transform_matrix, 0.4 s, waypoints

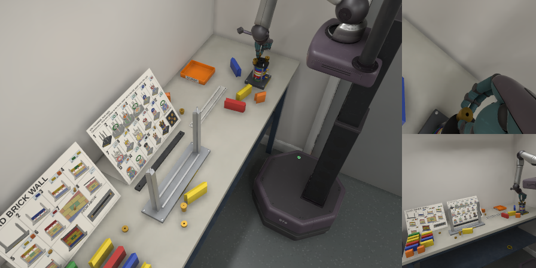R 432 -124 153, 1 -2 -100, 11 -99 2, 16, tips 15 30 124, 23 61 125, 6 61 125, -10 43 56, -22 42 51. Base. Camera -59 1314 1258, 33 -56 -76, -86 -50 0
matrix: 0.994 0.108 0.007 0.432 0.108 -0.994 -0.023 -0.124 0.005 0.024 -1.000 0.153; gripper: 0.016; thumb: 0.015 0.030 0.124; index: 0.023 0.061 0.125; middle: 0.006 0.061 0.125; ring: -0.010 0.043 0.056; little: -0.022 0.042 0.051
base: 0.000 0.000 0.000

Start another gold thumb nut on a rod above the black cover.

matrix: 0.750 -0.662 -0.013 0.432 -0.662 -0.750 -0.017 -0.124 0.002 0.022 -1.000 0.152; gripper: 0.001; thumb: 0.017 0.051 0.117; index: 0.022 0.053 0.122; middle: 0.006 0.051 0.121; ring: -0.010 0.042 0.056
